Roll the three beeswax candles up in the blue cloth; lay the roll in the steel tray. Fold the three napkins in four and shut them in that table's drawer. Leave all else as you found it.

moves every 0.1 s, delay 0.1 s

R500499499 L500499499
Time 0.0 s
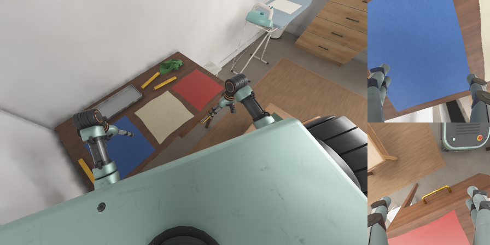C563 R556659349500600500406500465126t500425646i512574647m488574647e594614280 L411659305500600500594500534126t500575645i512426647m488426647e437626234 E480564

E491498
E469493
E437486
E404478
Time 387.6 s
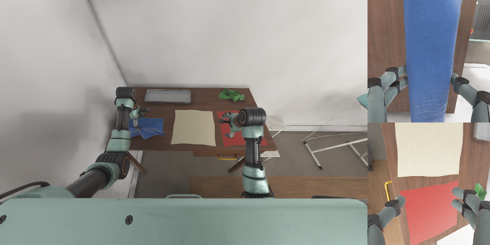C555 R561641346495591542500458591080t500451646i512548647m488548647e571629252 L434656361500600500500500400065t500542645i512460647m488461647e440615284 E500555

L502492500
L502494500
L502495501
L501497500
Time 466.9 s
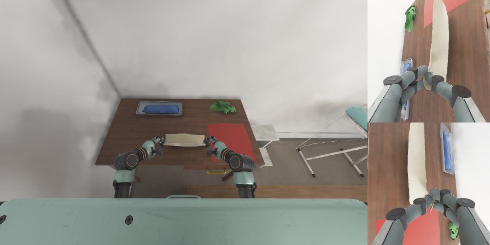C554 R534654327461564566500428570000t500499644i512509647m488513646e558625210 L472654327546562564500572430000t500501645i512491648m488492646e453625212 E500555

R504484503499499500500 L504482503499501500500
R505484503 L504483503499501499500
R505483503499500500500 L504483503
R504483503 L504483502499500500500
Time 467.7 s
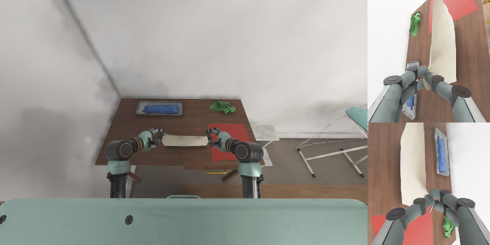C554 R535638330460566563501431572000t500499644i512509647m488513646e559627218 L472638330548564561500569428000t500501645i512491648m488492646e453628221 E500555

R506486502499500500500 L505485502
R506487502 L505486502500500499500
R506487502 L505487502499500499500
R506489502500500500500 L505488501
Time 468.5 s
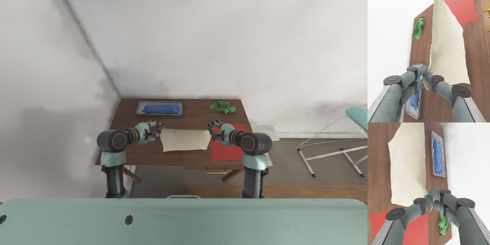C554 R535627331460568562500433574000t500499644i512509647m488513646e558629227 L472626331550564558500567426000t500501645i512491648m488492646e450630230 E500555

L506501500
hold
hold
hold
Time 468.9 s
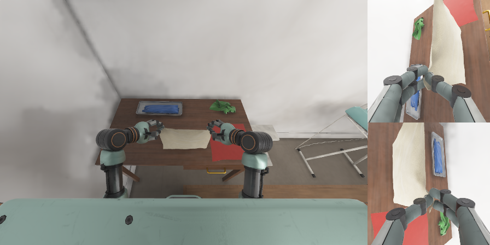C554 R535627331460568562500433574000t500499644i512509647m488513646e558629227 L472626332550564558500567426000t500501645i512491648m488492646e451630230 E500555

hold
R507501501
hold
hold
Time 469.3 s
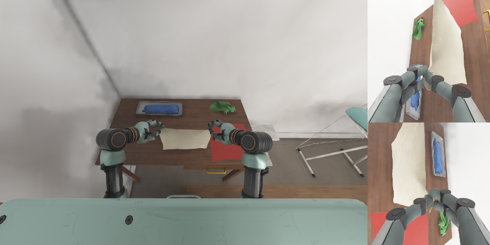C554 R535627331460568562500433574000t500499644i512509647m488513646e558629227 L472626332550564558500567426000t500501645i512491648m488492646e451630230 E500555

hold
hold
R507503502 L505503502501499501500
R506505505 L505505504
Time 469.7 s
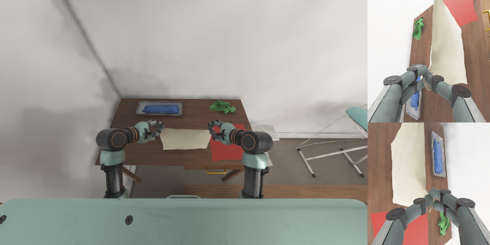C554 R535627332460568562500433574000t500499644i512509647m488513646e558629228 L472627332549564558500567426000t500501645i512491648m488492646e451629230 E500555

R506506507 L505505506500499501500
R506507508 L504506507500499502500
R506508508 L504507508501499502500
R505508508 L504507508501499501500
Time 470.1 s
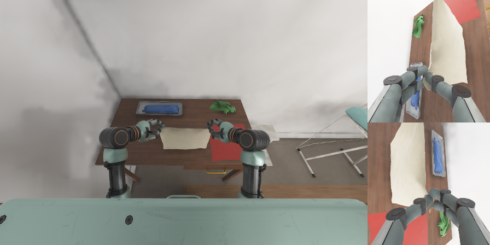C554 R535629335460568562500433574000t500499644i512509647m488513646e559629229 L472629335548565559500567426000t500501645i512491648m488492646e453630232 E500555

R505508509 L504508508501499501500
R504509510500501500500 L503509508500499502500
R504510510500501499500 L503509509500498502500
R504511511501501498500 L504510510501498502500
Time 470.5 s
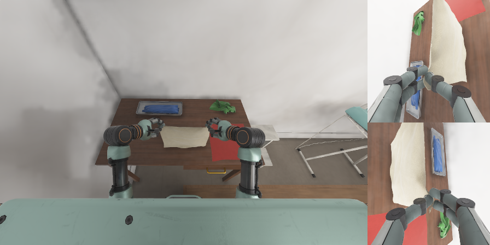C554 R534633339461568562500433574000t500499644i512509647m488513646e558630232 L472633339546566559500567426000t500501645i512491648m488492646e454630234 E500555

R504512512 L504511511501498502500
R503512512501502499500 L503512511501498502500
R503514512501502499500 L503514512501498502500
R503515513501501499500 L502514513501498502500
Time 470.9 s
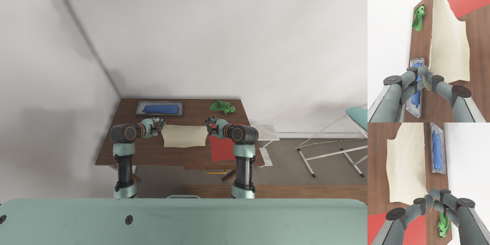C554 R534639345464569563500433574000t500499644i512509647m488513646e555629235 L472638345542567561500568426000t500501645i512491648m488492645e457629236 E500555

R503515514501501498500 L502514514501498502500
R502516515 L503516515501498502500
R502517515501502499500 L502517515501499502500
R502517515 L502516515501499502500
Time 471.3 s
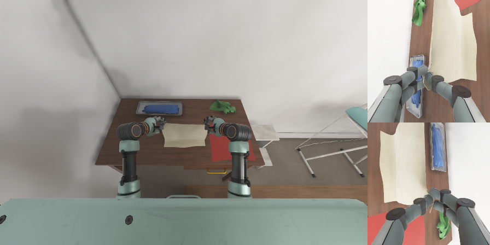C554 R534644351466569564500432573000t500499644i512509647m488513646e554629238 L471644351540567563500568427000t500501645i512491648m488492645e457629239 E500555

R502517515501501499500 L502516514501498502500
R502518515501501499500 L502517515
R502518516501501499500 L502518515500499501500
R502517515500501499500 L502517515501499502500
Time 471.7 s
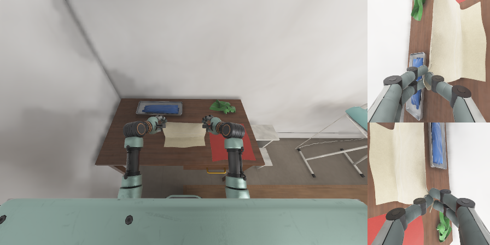C554 R534652359468569565500431573000t500499644i512509647m488513646e554629243 L471652360537568564500569427000t500501645i512491648m488492645e457629244 E500555

R502517515500501499500 L502516514501499502500
R502517514501501499500 L502515514500498501500
R502516514501501499500 L501515514500498501500
R502516513500501499500 L502516513501499501500
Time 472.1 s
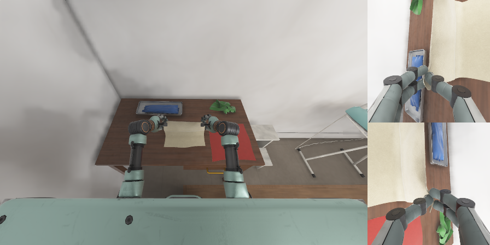C554 R534658365470569566500431572000t500499644i512509647m488513646e555629248 L471658365534568565500569427000t500501645i512491648m488492645e457629249 E500555

R502515512500501499500 L502515512
R501514511501501499500 L501513511501499501500
R501512511 L501512510
R502512509500501500500 L502511509500499501500
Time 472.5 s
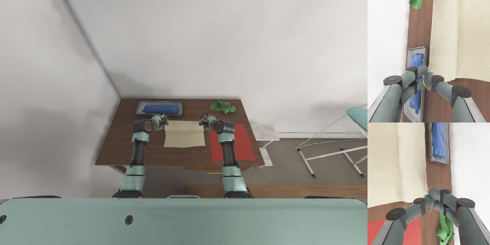C554 R534665371472569566500431572000t500499644i512509647m488513646e555628252 L471665371533568566500570428000t500501645i512491648m488492645e456628253 E500555

R502511508500501499500 L502509509500499502500
R502509507 L502509507
R502505504 L501505503
hold
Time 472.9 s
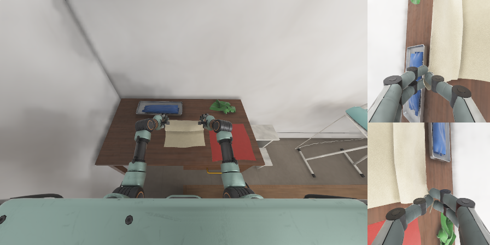C555 R534668374473570567500431572000t500499644i512509647m488513646e555628255 L471668374532568566500570428000t500501645i512491648m488492645e456627256 E500555

hold
L502501498
hold
hold
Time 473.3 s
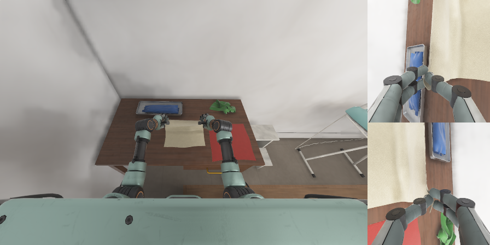C554 R534668374473570567500431572000t500499644i512509647m488513646e555628255 L471668374532568566500570428000t500501645i512491648m488492645e456628256 E500555

hold
hold
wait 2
R501504496 L502504495
R501508493 L502508492
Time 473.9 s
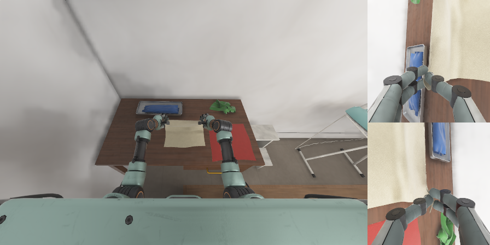C554 R534668374473570567500431572000t500499644i512509647m488513646e555628255 L471668374532568566500570428000t500501645i512491648m488492645e456628255 E500555

R502510492500501500500 L502509490
R502510491 L502509490
R502512490 L502511489
R502513490500500499500 L502512489499500500500
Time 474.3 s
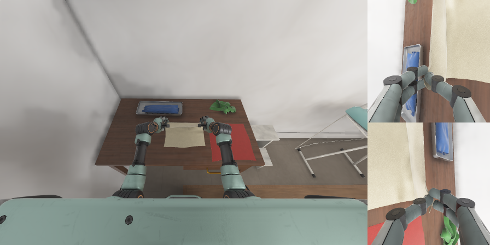C554 R534672370474570567500431572000t500499644i512509647m488513646e555628251 L472673370531568566500570428000t500501645i512491648m488492645e456628251 E500555

R502513490 L502512488
R502513489 L502513488
R502513489500501500500 L502512488500499500500
R502513489 L502512488
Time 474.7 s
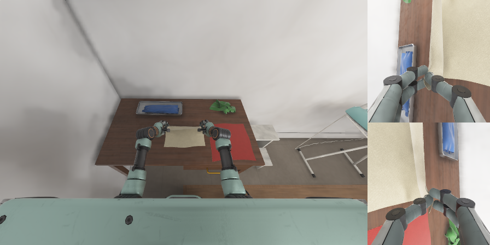C554 R534677366475570567500431572000t500499644i512509647m488513646e555629247 L472677365532569565500569427000t500501645i512491648m488492645e456629247 E500555

R501512490 L502511489
R501512490 L502512489
R501511490499500499500 L502511489499500501500
R502511490 L501510489
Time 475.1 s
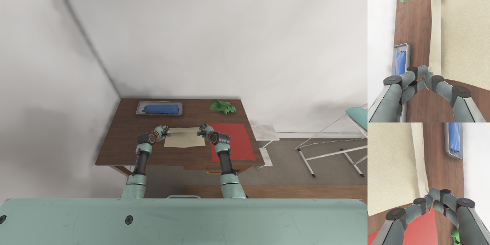C554 R534682362475570567500431573000t500499644i512509647m488513646e554629244 L472682361531569565501569427000t500501645i512491648m488492645e457629244 E500555

R502511491500501500500 L501511489
R502511490 L501511489
R501511489 L501510489
R501511489 L502511488
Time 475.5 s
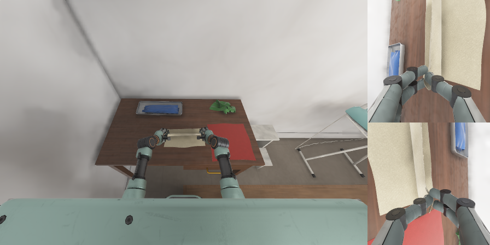C554 R534687358476571566500432573000t500499644i512509647m488513646e554629241 L472687356531570565500568427000t500501645i512491648m488492645e457629240 E500555

R501511490499500500500 L502510489
R502512490 L502510489499499501500
R502511491 L501510489
R502510491500500499500 L501510490
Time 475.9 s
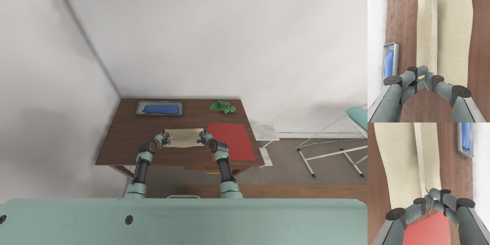C554 R534691354476572566500432574000t500499644i512509647m488513646e554629239 L472691352530571564500567426000t500501645i512491648m488492645e457629237 E500555

R501510490 L501510490
R501510491 L501509490
R501509492 L501508491
R501508492 L501507492
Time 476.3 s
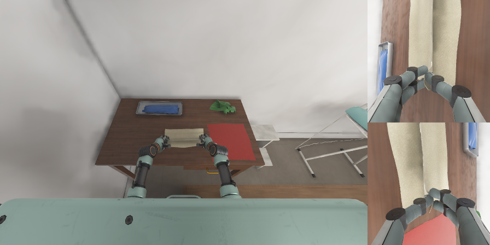C554 R534695350477572566500432574000t500499644i512509647m488513646e554629236 L472695348530571564500567426000t500501645i512491648m488492645e457629234 E500555

R501508493 L502507493
R501507494 L502506494
L501503496
L501501498
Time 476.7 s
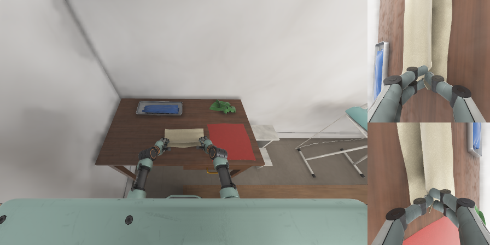C554 R534697348477572566500432574000t500499644i512509647m488513646e554629235 L472697345530571564500567426000t500501645i512491648m488492645e457629233 E500555

R502501500
hold
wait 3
L501499499
hold
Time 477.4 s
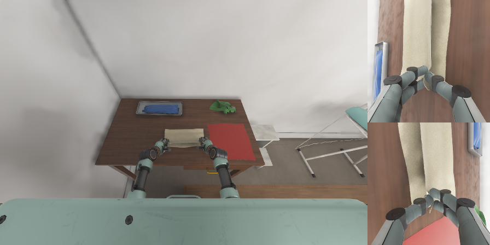C554 R534697348477572566500432574000t500499644i512509647m488513646e554629235 L472697345530571564500567426000t500501645i512491648m488492645e457629233 E500555

hold
L501501499
hold
R501502498 L501501499
R501503497 L501502498
R501504495499501500500 L501503497
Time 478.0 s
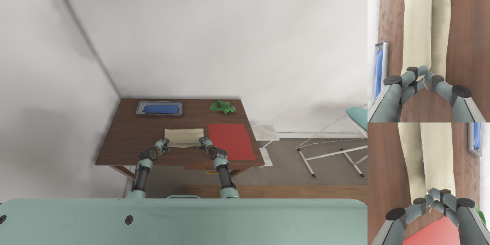C554 R534698348477572566500432574000t500499644i512509647m488513646e554629235 L472697345530571564500567426000t500501645i512491648m488492645e457629233 E500555

R502504494 L501504496
R502504495 L501504496499499501500
R502505495 L501505496
R502505495 L502504496
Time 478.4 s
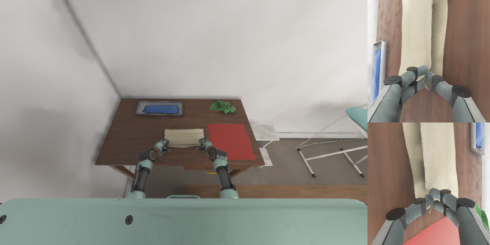C554 R534699346478572565500433574000t500499644i512509647m488513646e554629234 L472699344529571564500567425000t500501645i512491648m488492645e457629232 E500555

R501504495 L501504496
R501503496
hold
hold
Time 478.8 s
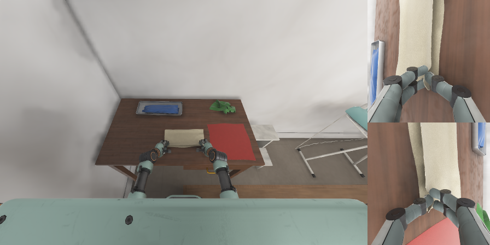C554 R534700345478572565500433574000t500499644i512509647m488513646e554629233 L472700343529571564500567425000t500501645i512491648m488492645e457629232 E500555

hold
R502501500500499501500t500503498i500493497 L502501498500501499500t500488493i500516493m500508497
R502501499500498501500t500498500i500497498m500497500 L502500498501502498500t500496496i500510495m500505498
Rt500484501i500508499m500505500 L501499498t500512500i500496498m500493501
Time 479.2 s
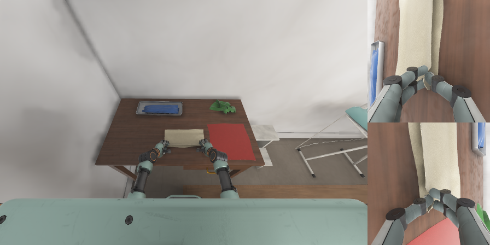C554 R534700345476572565500433574000t500497644i512509647m488513646e554629233 L472700343531570564500567426000t500502644i512491648m488493645e456629232 E500555

R501500497t500489502i500503500m500498501 L501499497t500508501i500500498m500499501
R501498496500500501500t500483501i500511500m500507501 L501498496t500517501i500490499m500489501
R501497495t500487500i500511500m500508500 L502497494t500516501i500486500m500487501
R502497493i500509500 L502496493i500488500
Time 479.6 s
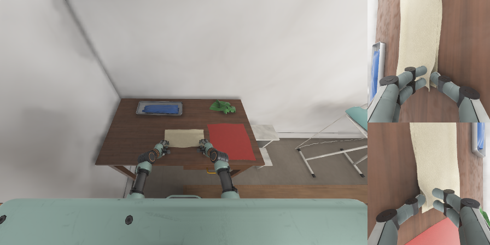C554 R535699344476572565500433575020t500480646i512518647m488518647e555629231 L472699341531570564500567426017t500518645i512484646m488484646e456629230 E500555

R501498492m500505500 L502496493m500493500
R501498491 L501496492t500502500
R501496491 L501496491
R501494489 L502494489
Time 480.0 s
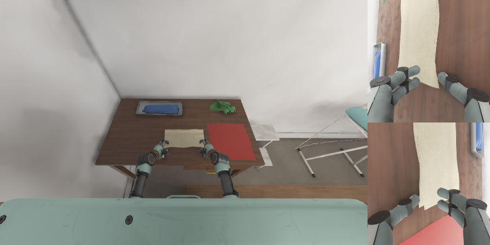C554 R534696340476572565500433575030t500476645i512522647m488522647e554629227 L472697338531570564500567426030t500524646i512477646m488477646e456629226 E500555

R501492489 L502492488
R502492491 L501490491
R502492494 L501490494
R501492495 L502490495
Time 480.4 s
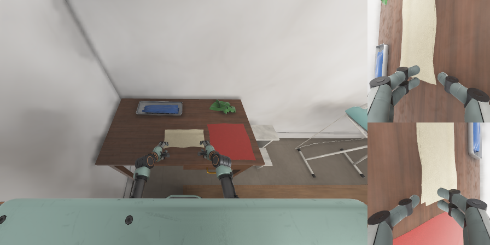C554 R535693337476572565500433575030t500476645i512523647m488522647e553628223 L472693335531570564500567426030t500524646i512477646m488477646e458628222 E500555

R501492495 L502492495
R501495497 L501495497
hold
R501501499 L502501499
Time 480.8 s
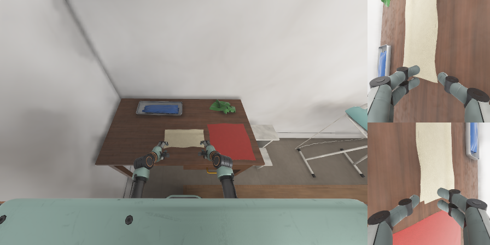C554 R535690336476572565500433575030t500476645i512523647m488522647e552627221 L472690334531570564500567426030t500524646i512477646m488477646e458627220 E500555

hold
hold
hold
R504501502498500499500t500492500i500509500m500509500 L501500502498503502500t500509500i500491500m500491500
R507501504496500499500t500484500i500517500m500517500 L501500505497506504500t500517500i500483500m500483500
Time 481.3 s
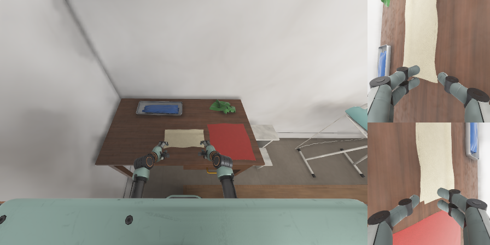C554 R535690336476573564500434575033t500474645i512524647m488524647e552627222 L472690334531572562498566425033t500526646i512476646m488475647e458627221 E500555

R509501506495501499500t500477500i500524500m500524500 L501500508496508505500t500524500i500476500m500476500
R510501507494501498500t500474500i500527500m500527500 L500500508495509505500t500526500i500473500m500473500
R511501507493501498500t500472500i500528500m500528500 L500499509495509505500t500528500i500473500m500473500
R511500507493501498500t500472499i500528499m500527499 L501499510495510506500t500528500i500472500m500473500
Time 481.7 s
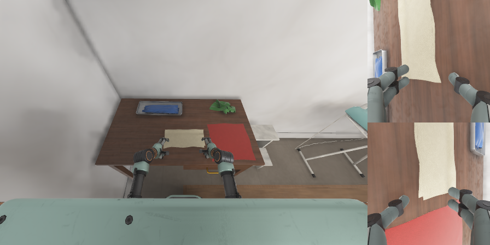C554 R539690339479579557499441581093t500444646i512554648m488554648e555629227 L471690337533578553484560422094t500556646i512445647m488445647e456629228 E500555

R511500507493501497500t500482500i500518499m500516500 L501499510495511506500t500517500i500481500m500484500
R512500507492501497500t500492500i500511499m500511499 L501499510495511506500t500508499i500490499m500490499
R513500508492501497500t500495500 L501499511494511507500t500504499
R513500509492501497500t500498500i500501500 L501499511494511507500t500502499
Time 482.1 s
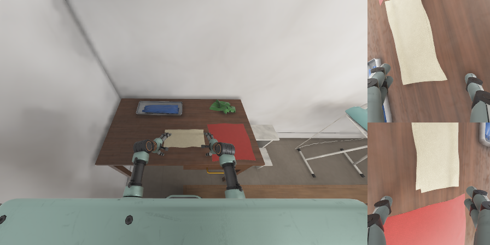C554 R543689342483585549498450587126t500427646i512574646m488572647e558630235 L471689342534584543467553422126t500573646i512427647m488428647e455630239 E500555

R513500509491501498500 L501499511494512507500
R513500509491501498500 L501500511494512507500m500499500
R514500509491501497500 L501500512494512507500
R513500509491501497500 L501499512494512507500
